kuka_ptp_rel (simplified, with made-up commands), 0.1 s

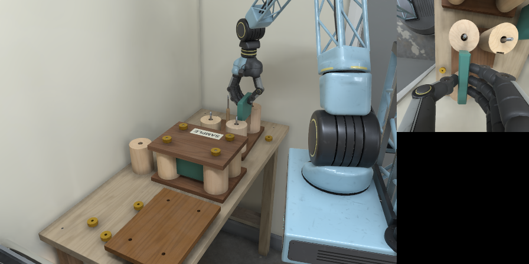R joints 82 28 25 109 -14 45 -39, 354 -542 203, 3 0 -100, 98 -19 3, 16, tips 0 -20 175, 30 20 177, 0 20 177, -30 20 177. Torso joints 504. Base. Camera 197 785 754, 23 -85 -47, -97 -25 -3

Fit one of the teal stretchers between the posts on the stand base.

PTP_REL {A1 -0.44, A2 0.87, A3 -0.50, A4 0.32, A5 -0.46, A6 -1.17, A7 0.36}
GRIP(1.3)
